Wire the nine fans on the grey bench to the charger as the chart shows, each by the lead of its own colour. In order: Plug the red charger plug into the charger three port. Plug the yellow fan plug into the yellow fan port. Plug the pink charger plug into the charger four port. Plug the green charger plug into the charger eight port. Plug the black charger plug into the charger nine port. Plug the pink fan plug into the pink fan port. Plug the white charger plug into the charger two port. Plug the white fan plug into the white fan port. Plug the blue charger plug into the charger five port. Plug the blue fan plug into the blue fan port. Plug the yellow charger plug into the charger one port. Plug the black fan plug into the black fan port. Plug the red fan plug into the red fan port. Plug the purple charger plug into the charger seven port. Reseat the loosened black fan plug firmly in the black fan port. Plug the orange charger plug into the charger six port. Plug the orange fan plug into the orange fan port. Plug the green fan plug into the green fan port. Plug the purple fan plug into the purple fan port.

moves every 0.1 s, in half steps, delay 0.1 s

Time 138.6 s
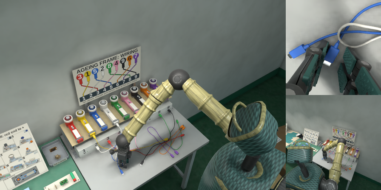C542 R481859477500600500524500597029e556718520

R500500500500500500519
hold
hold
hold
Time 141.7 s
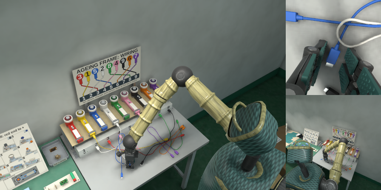C542 R491859477500600500506500600038e560714523

hold
hold
R489500499500506500500
R479500500500512500500
R475500501500514500500
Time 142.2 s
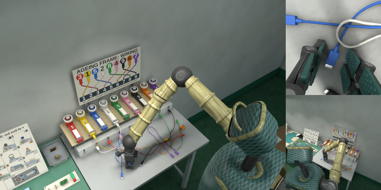C542 R490859477500600500510500600038e560715522

R478500502500512500500
R488500501500508500500
hold
hold
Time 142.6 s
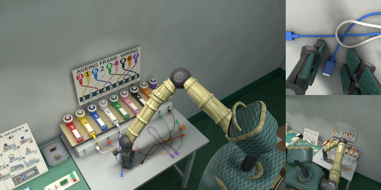C542 R486859477500600500517500599038e558716521

R500498500500500500462
hold
hold
hold
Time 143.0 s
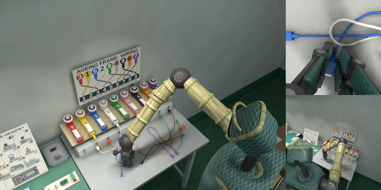C542 R486859477500600500517500599015e558716521

hold
hold
R500484500
R500468500500496500500
R502452508500482500500
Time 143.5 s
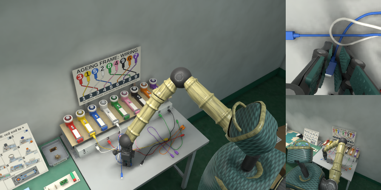C542 R486857477500600500517500599015e559715521

R502448516500464500500
R503454526500444500500
R503466534500428500500
R503474541500424500500e538514541
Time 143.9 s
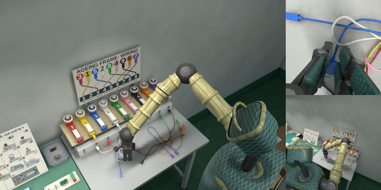C542 R487847482500600500483500599015e566712527

R504478545500422500500e538516539
R505482548499420498500
R504486553502422499500
R503488555502420499500
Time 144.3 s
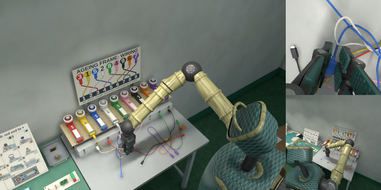C542 R487842492500600500430500571015e575716536

R505490555500420500500
R507490554500420500500
R505490557500422500500
R504490559500422500500
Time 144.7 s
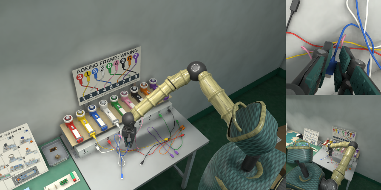C542 R489839505500600500402500518015e584722545

R506490559502422499500
R506490559502420499500
R506490560500424500500
R507496571500446500500
